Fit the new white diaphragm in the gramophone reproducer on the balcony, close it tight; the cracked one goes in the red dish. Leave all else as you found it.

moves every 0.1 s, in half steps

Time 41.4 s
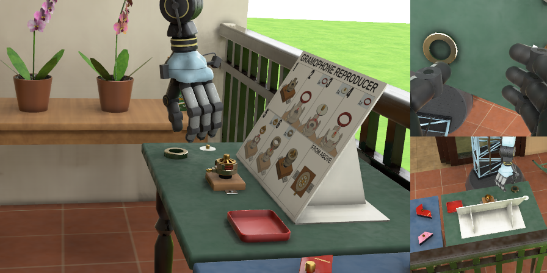C514 R497585606511599501560494420069t500453676i530545678m500545678r470544678e433415611

hold
Rr500501500
Rt500493502i500511501m500506502r500511502
Rt500478504i500534501m500521503r500534501
Rt500463502i500565488m500533502r500564488
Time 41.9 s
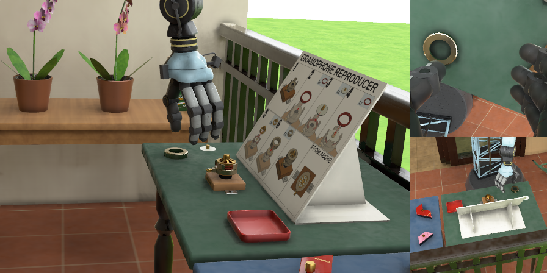C514 R497585606511599501560494420094t500441679i530567680m500558681r470566681e433415611

Rt500462498i500558485m500533499r500558485
Rt500476497i500539484m500526497r500539484
Rt500488497i500520487m500514497r500520487
Rt500492497i500510491
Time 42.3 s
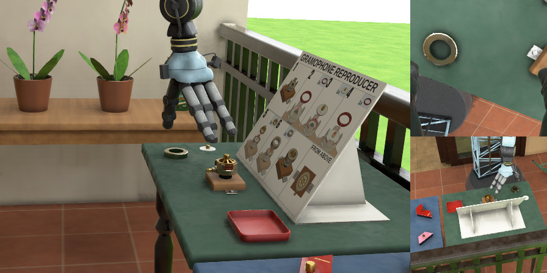C514 R497585606511599501560494420152t500411677i530619662m500589679r470619662e433415611

Rt500496498i500505495r500506495
R500498500t500499499i500505496m500499500r500504496
R500496500t500504500m500495500r500503497
R499494498t500508500m500492500
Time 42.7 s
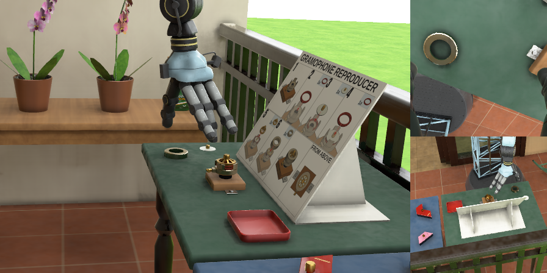C514 R497585606511599501560494420152t500411676i530622660m500586679r470621660e433415611

R501490497t500510499m500490499
R503488495t500510499m500490499
R506490487500502500500t500509499m500490499
R510494480501504497500t500508500m500490500
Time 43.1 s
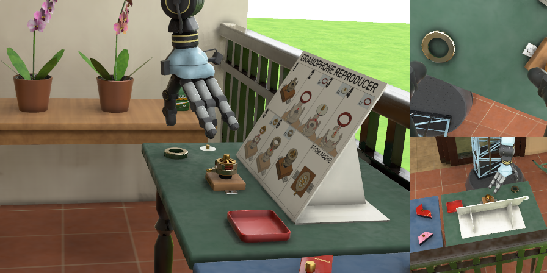C514 R497583604511599501559494419127t500423676i530623659m500573678r470621660e432414610

R513496475501506496500t500507500m500490500
R515496470501508496500t500507500m500489500
R517498467502512493500t500507500m500489500
R519498462504514492500t500507500m500489500
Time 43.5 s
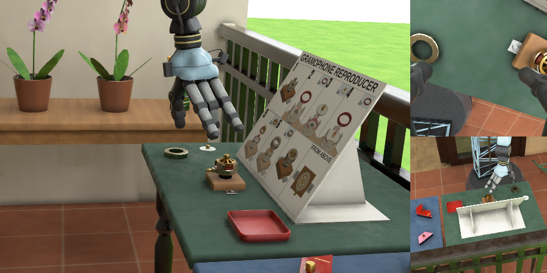C514 R501582598515599501553493415106t500431676i530623659m500560678r470621660e433414606

R522498457503518491500t500508500m500489500
R524498457505520488500t500509500m500488500
R521500455505520488500t500509500m500488495
R521500453505520488500t500509500m500488490
